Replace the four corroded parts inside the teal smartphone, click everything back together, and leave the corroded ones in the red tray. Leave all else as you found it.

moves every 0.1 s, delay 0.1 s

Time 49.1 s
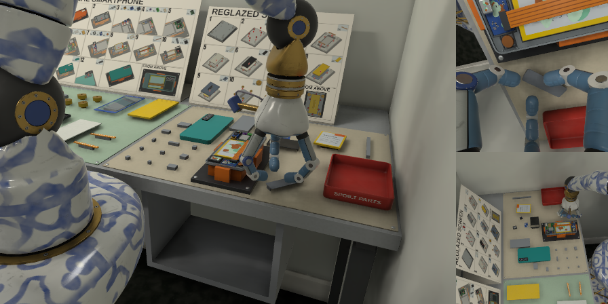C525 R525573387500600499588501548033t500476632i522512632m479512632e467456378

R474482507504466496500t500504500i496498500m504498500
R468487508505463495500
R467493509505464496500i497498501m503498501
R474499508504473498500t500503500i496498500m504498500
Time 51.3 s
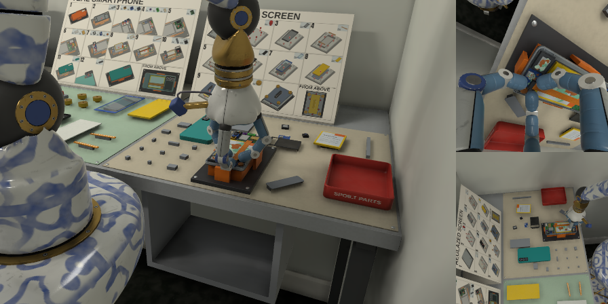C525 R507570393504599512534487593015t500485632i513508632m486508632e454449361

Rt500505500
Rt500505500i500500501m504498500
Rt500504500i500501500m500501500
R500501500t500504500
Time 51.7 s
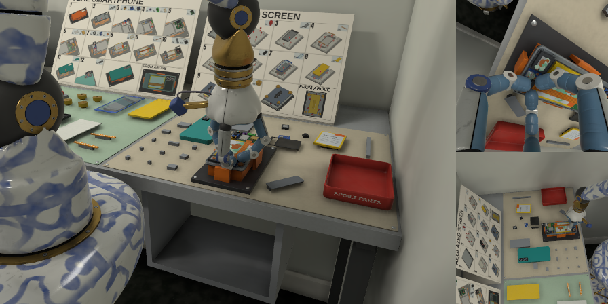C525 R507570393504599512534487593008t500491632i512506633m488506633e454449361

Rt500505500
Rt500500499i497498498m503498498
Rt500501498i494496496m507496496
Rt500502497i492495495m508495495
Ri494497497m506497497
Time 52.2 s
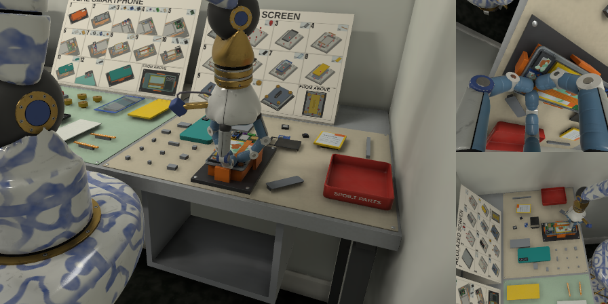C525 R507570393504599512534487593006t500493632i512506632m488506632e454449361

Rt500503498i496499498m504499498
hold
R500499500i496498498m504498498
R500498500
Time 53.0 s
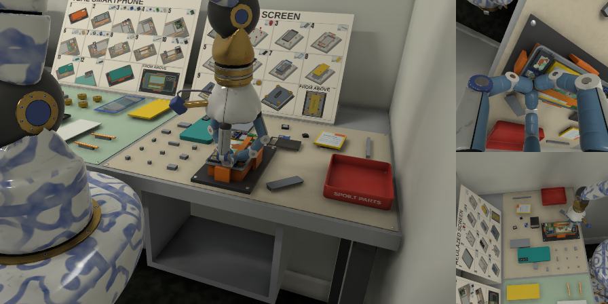C525 R507569393504599512534487593005t500492632i511506632m489506632e454449361

R500499500
R500498500i495497497
R500498500
Rm505497497
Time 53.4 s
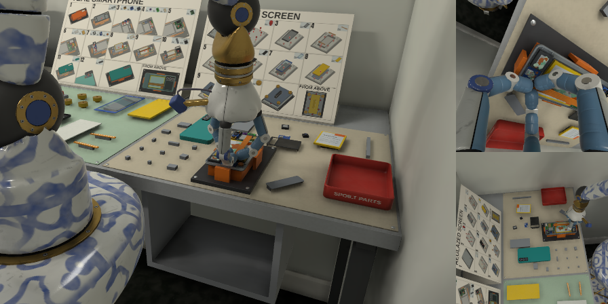C525 R507569393504599512534487593005t500492632i511506632m489506632e453449360

R500499500
Rt500504497i495497496
Rm506497496
hold
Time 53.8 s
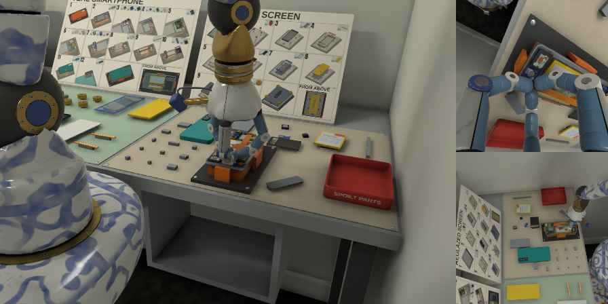C525 R507568393504599512534487593005t500492632i511506632m489506632e453449360

R503499501500502500500
R513496504499508501500t500503498i496497497m505498497
R527495507498515501500m504498497
R542503512497524502500t500502498i496498497
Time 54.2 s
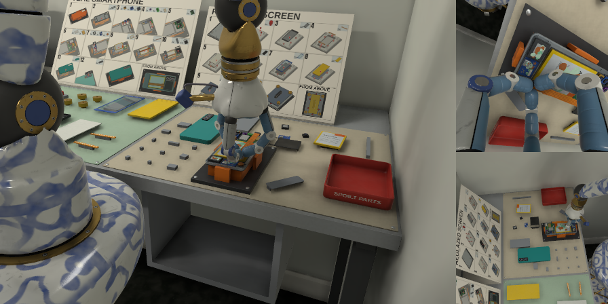C525 R511567394504599511542488590005t500492632i511506632m489506632e454449361

R550514516497531503500m504498498e533522552
R540523513498527502500i497498498m503498498
R522526508499518501500t500502499
R509516503500509500500
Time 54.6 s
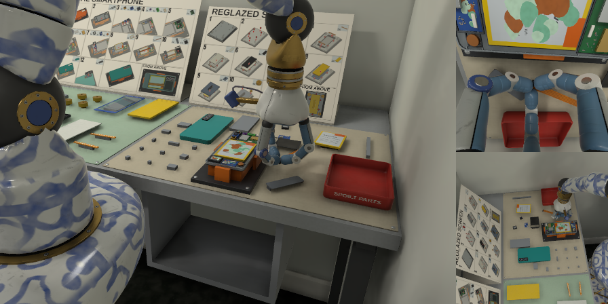C525 R529574400503600505574495568005t500492632i511505632m489505632e467457380

R503505501
hold
hold
hold
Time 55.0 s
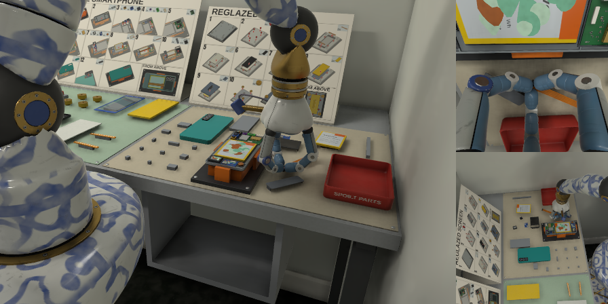C525 R531577400503600505577494564005t500492632i511505632m489505632e470460383

R499502500500500499500
R499504500i498498498
R500504500
R500503500
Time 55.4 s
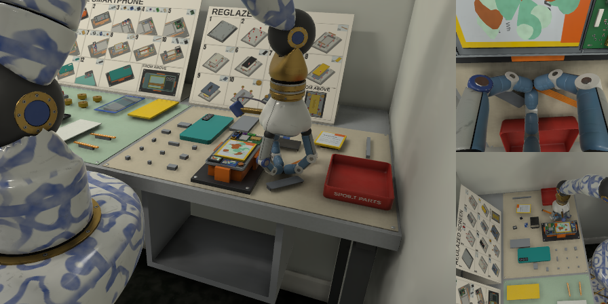C525 R530578400504600505577494564005t500492632i511505632m489505632e470460383

R500502500
R500501500i498498499m502499499
Rt500501500i499499500m501500500
R500500500t500499500i501500500m499500500
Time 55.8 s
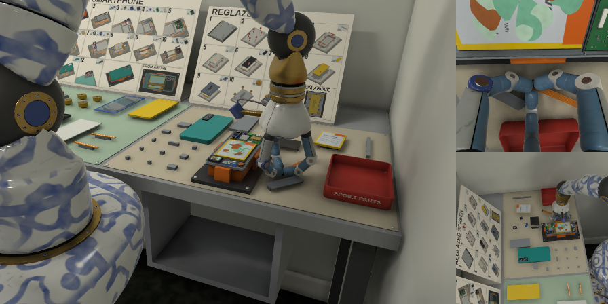C525 R530579400504600505577494564005t500492632i511505632m489505632e470460384

Rt500498500i501501500m499501500
Rt500497500i502501500m498501500
Rt500496500i503502500m497502500
Rt500490500i507504500m493504500
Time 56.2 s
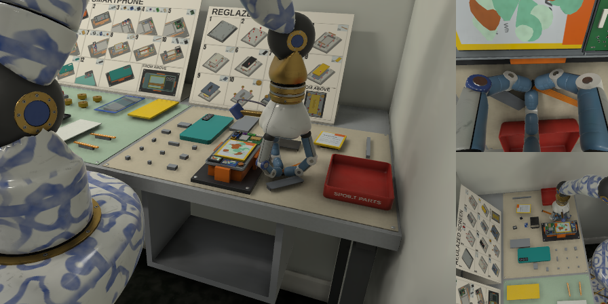C525 R530579400504600505577494564009t500490632i512506633m488506633e470460384

Ri505504500m495503500
Ri503502500
Ri500501500
hold
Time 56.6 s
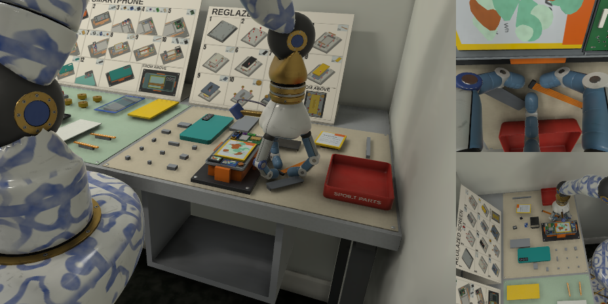C525 R530579400504600505577494564023t500481632i517509632m483509633e470460384

R500498500
R500496500
R500495500
R500495500
R500494500
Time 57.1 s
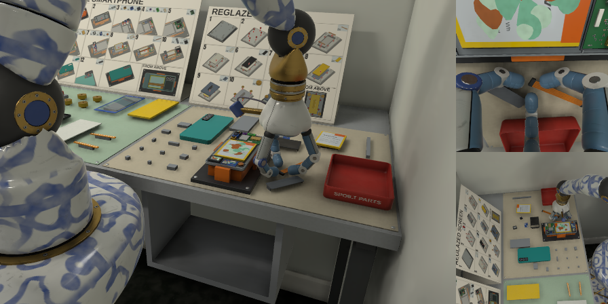C525 R530578400504600505577494564023t500480632i517510632m483509633e470460383

hold
hold
hold
R496490499500496500500t500498500i502501500m499501500
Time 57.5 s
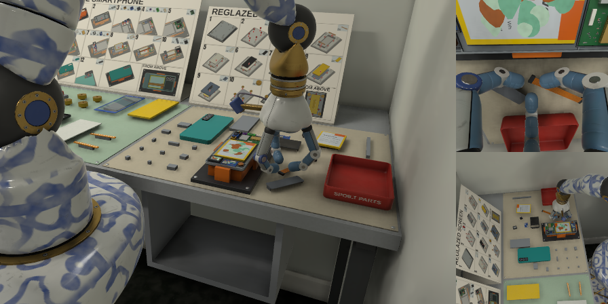C525 R530576400504600505577494564023t500480632i517510632m483509633e469459383

R488480497500491500500
R472477495500484500500
R457480493499478500500m499501500
R449486491499475500500
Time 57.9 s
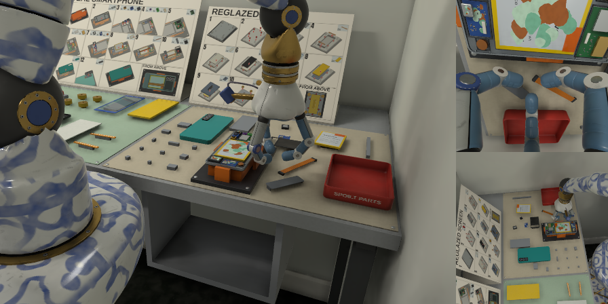C525 R524569399504600506567493574026t500479632i518510632m482510633e463454376

R448493491499476500500
R458500493499482501500
R471505496499489501500
R486505499499495501500
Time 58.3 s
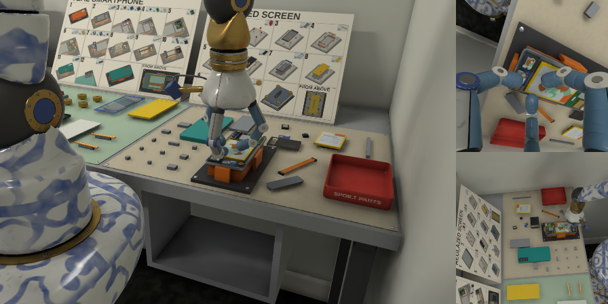C525 R503566395503600506539493592027t500479632i519511632m481511633e451448360

hold
hold
hold
R500502500
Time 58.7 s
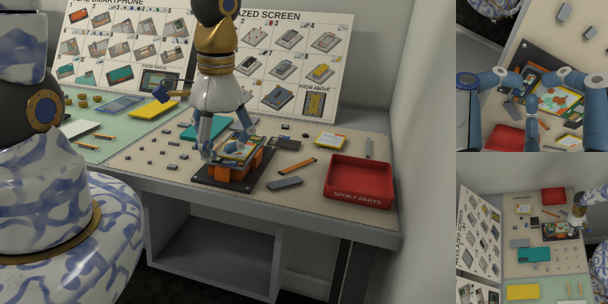C525 R500567395502600505535494594027t500479632i519511632m481511633e450448358

R500504500
R500504500
R500504500
R500503500
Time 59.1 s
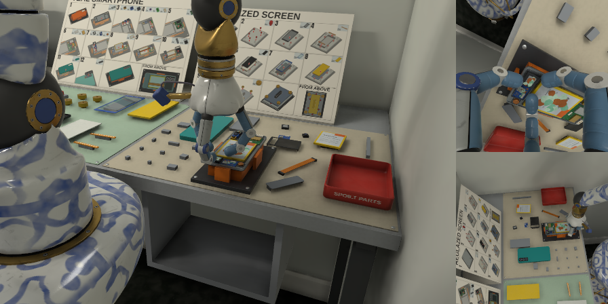C525 R499568395502600505535495594027t500479632i519511632m481511633e451448360

R500503500
R500502500
R500501500
R500501500t500503500i498499500m502499500
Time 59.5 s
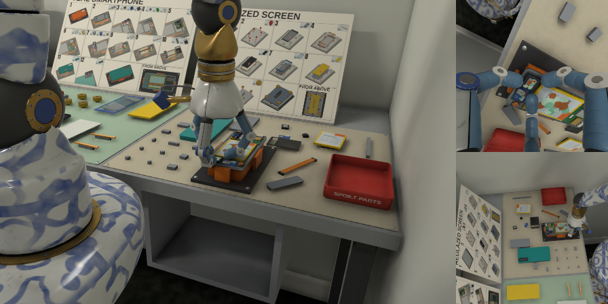C525 R500570395502600505535494594027t500479632i519511632m481511632e451449361

Rt500505500i496498500m504498500
hold
Rt500504500i496498500m504498500
Rt500499500i501500500m504498500
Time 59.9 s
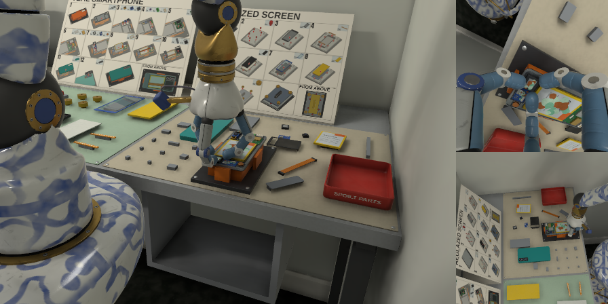C525 R500570395502600505535494594020t500483632i516509633m485509632e451449361

Rt500499500i499499499m501500500
Rt500501498i496497497m503498498
Rt500503498i494497497m504498497
Rt500503499i495498498m503498498
Rt500502499i496498498
Ri495498498
R500499500t500503499m504498498
R500497500t500502499
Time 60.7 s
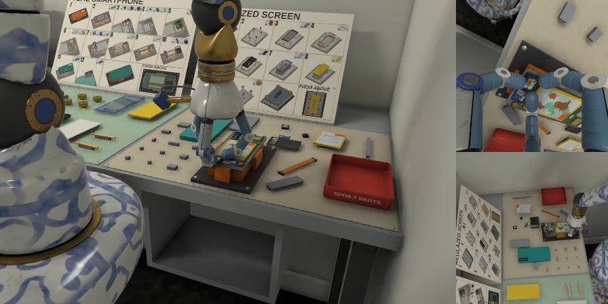C525 R500570395502600505535494594019t500482632i516509633m485508632e451449361

R500496500i496498498m503498498
R500496500
R500495500
R500494500
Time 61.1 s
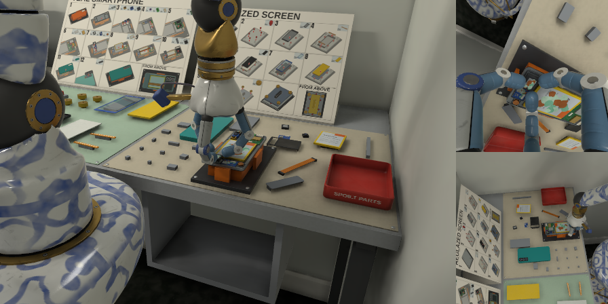C525 R499569395502600505535494594019t500482632i516509633m485508632e451448360

hold
hold
hold
R506497499500497500500
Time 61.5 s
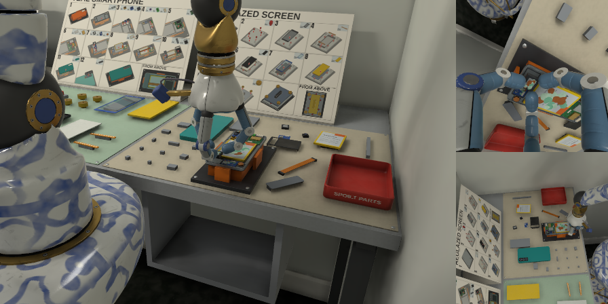C525 R499567395502600505535494594019t500482632i516509633m485508632e450448358

R513494497500493500500
R524495496500487500500
R536496494500480500500
R547497493500472501500i496497497m504498498
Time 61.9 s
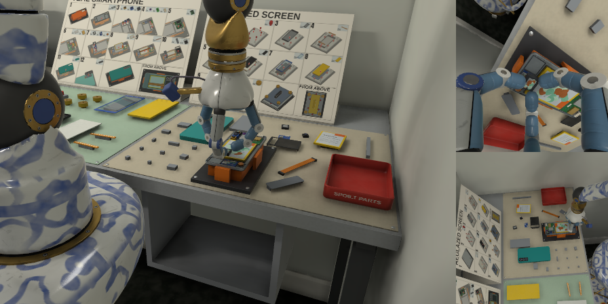C525 R505565394501600506524494597019t500482632i516509633m485508632e452449360

R553498492500467501500t500503499i495497497
R557500492500464500500m505498497
R558502492501463500500t500503498
R557504491500464500500
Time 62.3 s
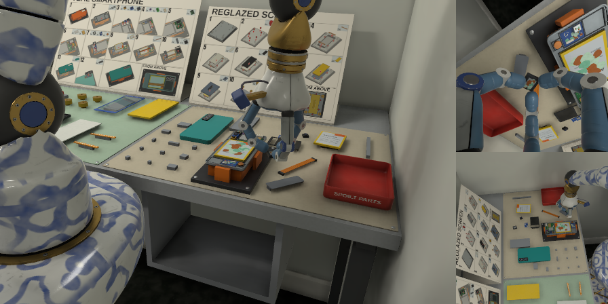C525 R528564391497600505477494597019t500482633i516509633m485508632e466454371

R555506492500466500500
R548508493500471499500
R540510494500477499500e530522505
R526511496500486499500
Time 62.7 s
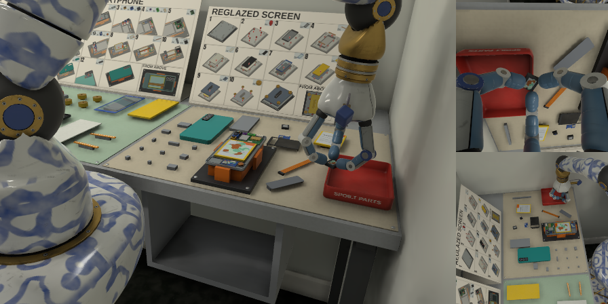C525 R551567387493600502433494574019t500482632i516509633m485508632e485465375

R514511499500493499500
R506505500m504498498
Rt500502499i496498497m503499498
hold
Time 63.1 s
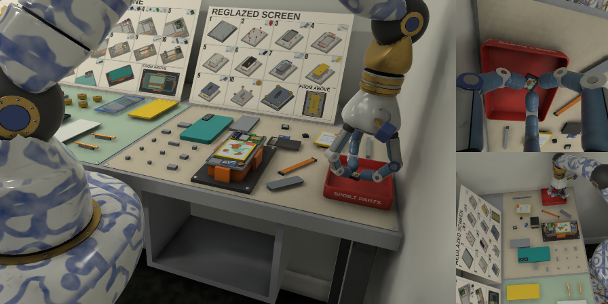C525 R559571386493600501423494563019t500482632i516509633m485508632e492470376

R499500500500500499500
hold
hold
hold
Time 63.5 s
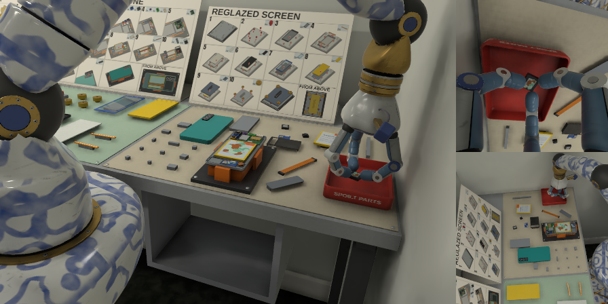C525 R559571386494600502423495563019t500482632i516509633m485508632e492470376

R501500499500501499500
R502501498500501498500
R502503499
R501505500
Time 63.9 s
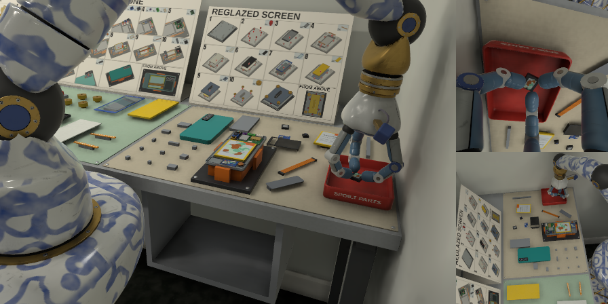C525 R560571385496600502423496564019t500482632i516509633m485508632e492470376

R500505500
R500505500
R500505500
R500505500
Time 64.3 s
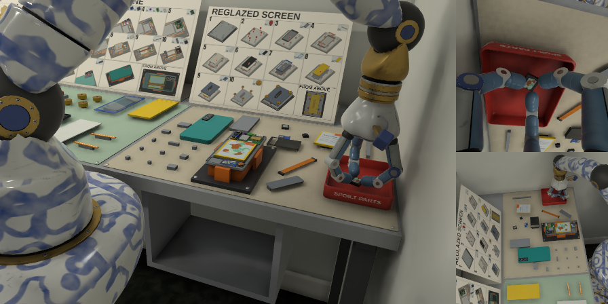C525 R560574386496600501423496564019t500482632i516509633m485508632e492470377

R500505500
R500505500
R500505500
R499504500
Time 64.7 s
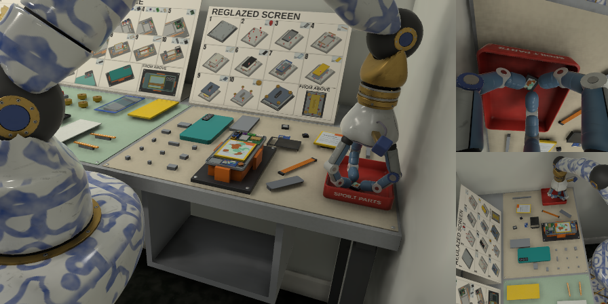C525 R560576386496600501423496564019t500482632i516509633m485508632e493471377

hold
R500501500i497498498m502499499
Rt500501500i499499500m501500500
Rt500499500i501500500m499500500
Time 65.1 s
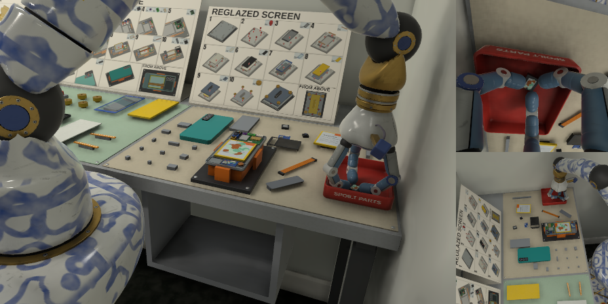C525 R560577386496600501423496564019t500482632i516509633m485508632e494472377

Rt500498500i501501500m499501500
Ri502501500m498501500
Rt500498500
Ri501501500m498501500
R500498500
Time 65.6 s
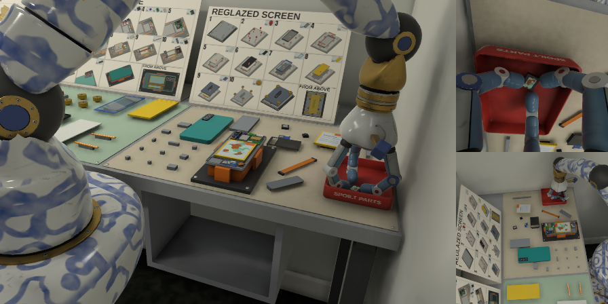C525 R560577386496600502423496564023t500480633i517510633m484509632e494472377

R500496500
R500495500
R500495500
R500494500
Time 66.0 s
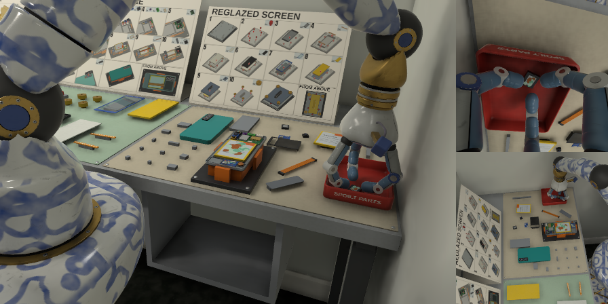C525 R560576386496600502423496564024t500480632i518510633m482510632e493471377

hold
hold
hold
R494495500500504500500t500501500i499500500
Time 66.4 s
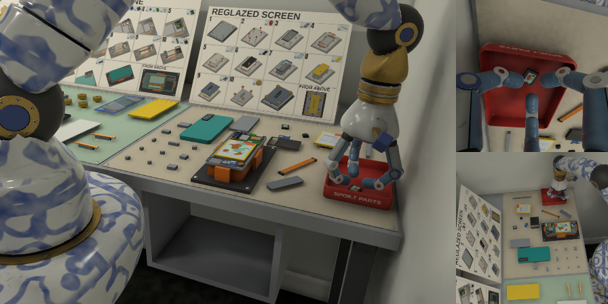C525 R560574386496600502423496564024t500480632i518510633m482510632e493471376

R485490501500509500500t500503499i496498498m503498498
R471488503499518499500t500503500i498499500m502499500
R458489505499528499500t500505500i496497500m504498500
R447491506499536499500i497498501
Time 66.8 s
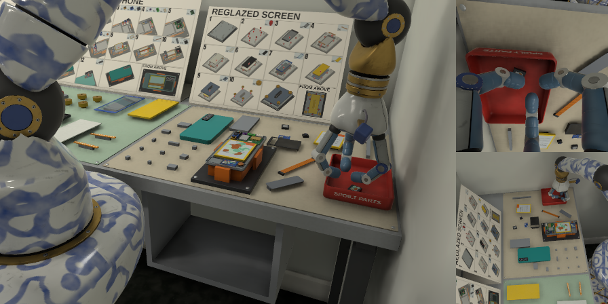C525 R553571386497600502434497575020t500482632i515509632m484509631e486466376

R440492507499541500500t500499500i499500500m501500500
R437494508499542500500t500502499i496498498m503498499e451478492
R438495507498541500500t500501500i499499499m501499500
R443497506498537500500i498498499m501499499
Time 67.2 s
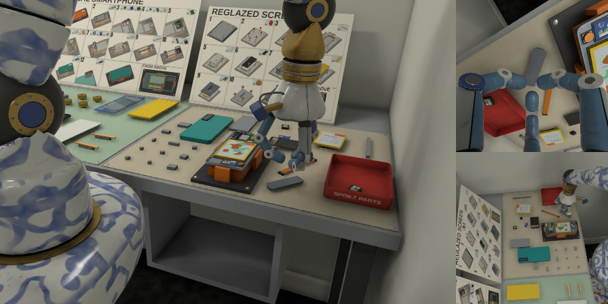C525 R528568389500600502487498599016t500484632i513508632m486508632e465455374

R451499505499531501500t500502499i496498498m504498498
R464500504499520501500t500501500i499500500m501500500
R477501503499510501500t500502499i497499499m503498499
R489501502500504501500t500500501i502501502m499501502
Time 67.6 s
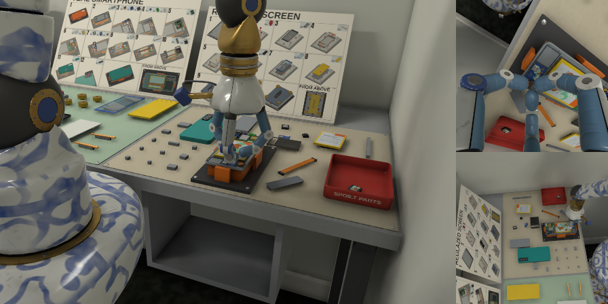C525 R507567392502600500532499595009t500486632i510506631m489506631e452449365

hold
Rt500499501
hold
hold
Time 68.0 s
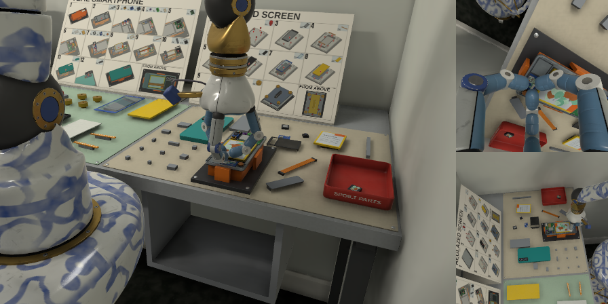C525 R504567392501600500535499594011t500486632i511507633m488507632e451449363

R500501499
R499503499500499500500
R499505500
R500504500
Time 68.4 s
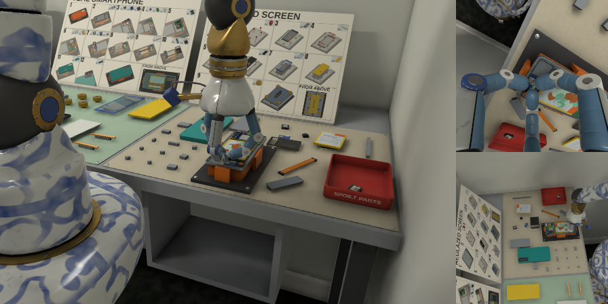C525 R504568392501600500534499594011t500486633i512507633m488507633e452449364

R500503500
R500503500
R500503500
hold
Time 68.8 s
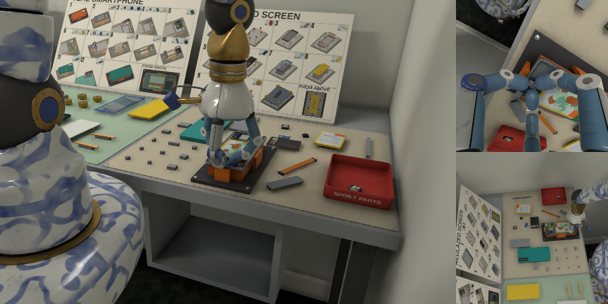C525 R504570392501600500534499594011t500486633i512507633m488507633e452449365

hold
Rt500503500i498499500m502499500
Rt500505500i496497500m504497500
Rt500505500
Rt500505500i496497500m504497500
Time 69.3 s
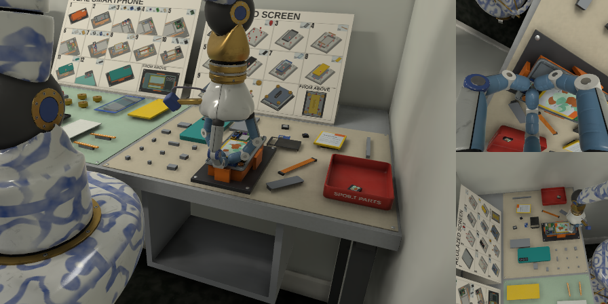C525 R504570392501600500534499594005t500489633i510505633m491506632e452450366

Rt500501499i499500499m501500500
Rt500502497i496498496m503498497
Rt500503497i494497495m505497496
Ri495497496
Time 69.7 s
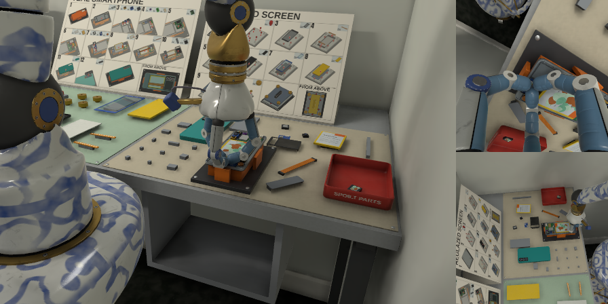C525 R504570392501600500534499594005t500489633i509505633m491505633e452450366

hold
R500499500
R500497500
R500496500
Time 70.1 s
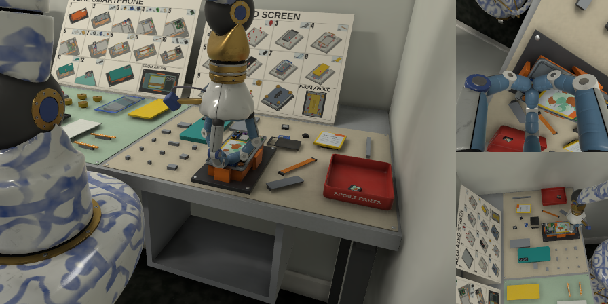C525 R504570392501600500534499594005t500489633i509505633m491505633e452450366

R500496500
R500495500
R500494500
hold
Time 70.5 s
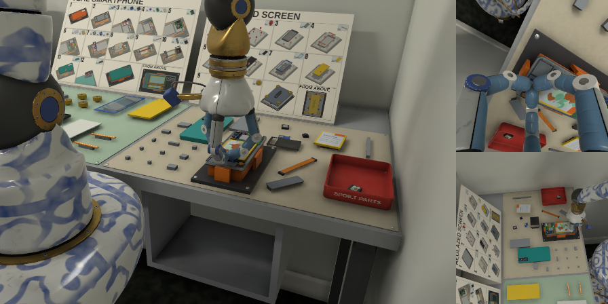C525 R504568392501600500534499594005t500489633i509505633m491505633e452449364

hold
hold
R507499499500503500500
R515498498500508500500
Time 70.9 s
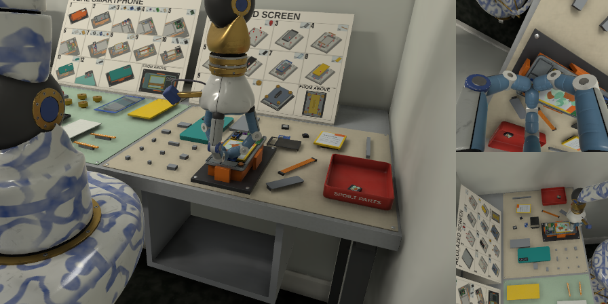C525 R504567392501600500535499594005t500489633i509505633m491505633e451449363

R527498497500517500500
R537499496500527500500
R547500496500535500500
R554501495500541500500
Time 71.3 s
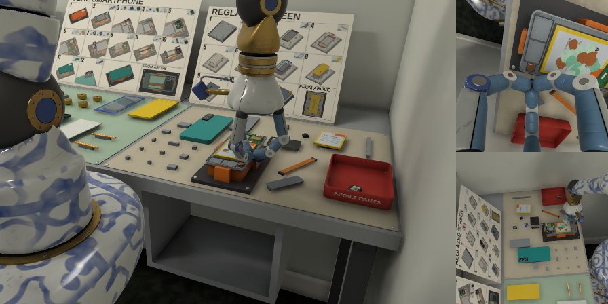C525 R517567391500600500563500578004t500489633i509505633m491505633e456451371

R559502494500546499500e533525539
R560503494500547499500
R559503495500546499500
R557504494500543499500
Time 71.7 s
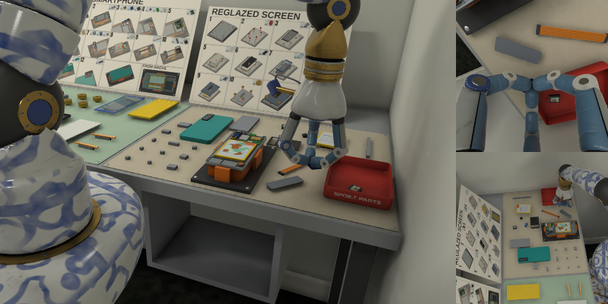C525 R543568388499600499598501520004t500489633i509505633m491505633e471462387

R550505494500536499500
R541506496500528499500
R530506497501518498500
R518506498501509498500
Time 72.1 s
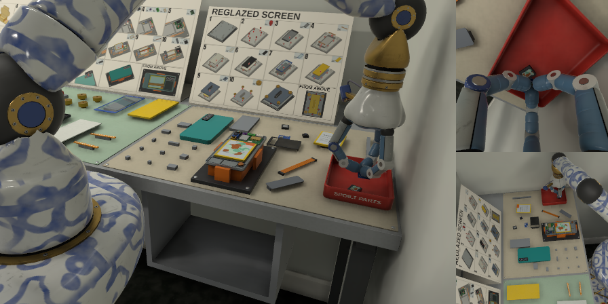C525 R564570386499600499595501470004t500489633i509505633m491505633e488477393

R508503499500504499500
hold
hold
hold
